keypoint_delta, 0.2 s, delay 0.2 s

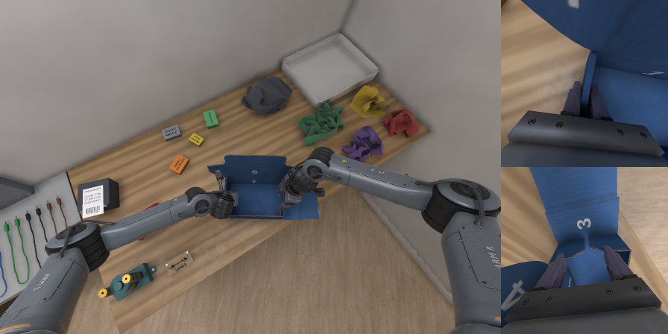R 130 818 204, -14 99 2, -3 1 -100, 70. L -96 864 220, -3 91 41, 100 3 0, 19. Base. Head 0 69. Camera 900, 0 93 36, 100 0 0

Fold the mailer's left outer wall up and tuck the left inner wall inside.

R501512496502502500501499491 L500508499482501499503499498 B500500500
